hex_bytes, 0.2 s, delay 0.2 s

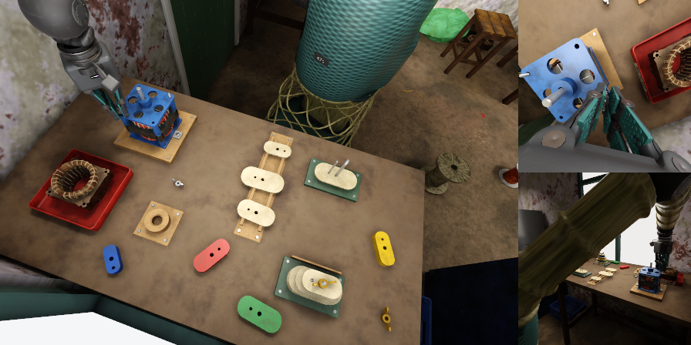R -295 502 408, 0 100 0, -88 0 -48, 9. Camera 642, 8 89 44, 100 -9 0

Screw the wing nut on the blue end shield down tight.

8008008007F37F1B97FFF
